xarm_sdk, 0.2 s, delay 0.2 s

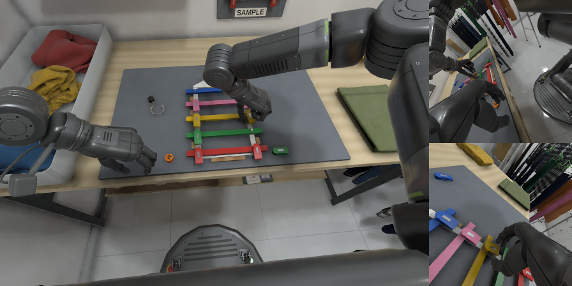R 474 -158 55, 0 0 -100, 0 -100 0, 32, tips 15 23 124, 24 70 125, 6 70 126, -10 41 66, -21 39 59. L 300 159 105, 0 0 -100, -7 100 0, 32, tips 15 -23 125, 24 -70 126, 7 -70 125, -10 -40 66, -21 -39 59. Base. Head -5 54. Camera 103 -6 522, 52 -6 -86, -9 -100 1
right.set_servo_cartesian([474.2, -157.7, 55.2, -179.8, 0.0, 0.0])
right.set_gripper_position(282)
right.move_thumb(15.1, 23.2, 124.2)
right.move_index(23.9, 70.0, 125.4)
right.move_middle(6.3, 70.2, 125.5)
right.move_ring(-9.8, 40.7, 65.9)
right.move_little(-21.5, 39.1, 59.3)
left.set_servo_cartesian([300.4, 158.5, 104.8, -179.9, -0.2, -176.1])
left.set_gripper_position(282)
left.move_thumb(14.5, -23.3, 125.0)
left.move_index(23.9, -70.0, 125.8)
left.move_middle(6.9, -70.5, 125.4)
left.move_ring(-9.6, -40.3, 65.8)
left.move_little(-21.4, -39.1, 59.2)
base.move(0.0, 0.0, 0.0)
head.move(-5.4, 54.2)

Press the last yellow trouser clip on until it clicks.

right.set_servo_cartesian([474.5, -158.1, 46.7, -179.8, 0.0, 0.0])
right.set_gripper_position(286)
right.move_thumb(14.9, 23.2, 124.2)
right.move_index(23.9, 69.6, 125.3)
right.move_middle(6.3, 70.3, 125.5)
right.move_ring(-9.8, 40.7, 66.0)
right.move_little(-21.0, 39.2, 59.1)
left.set_servo_cartesian([300.5, 158.7, 104.7, -179.9, -0.2, -176.1])
left.move_thumb(14.7, -23.3, 124.9)
left.move_middle(6.8, -70.7, 125.6)
left.move_ring(-9.6, -40.9, 65.3)
left.move_little(-21.2, -39.1, 58.9)
head.move(-5.3, 54.1)
